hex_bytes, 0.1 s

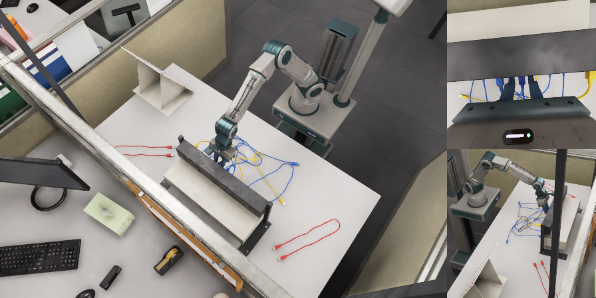R -66 1232 603, -18 96 -21, -77 0 64, 28. Base. Camera 1431, -3 88 48, 100 4 0

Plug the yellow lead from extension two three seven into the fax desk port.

7E88027DE800800800BF7800800800
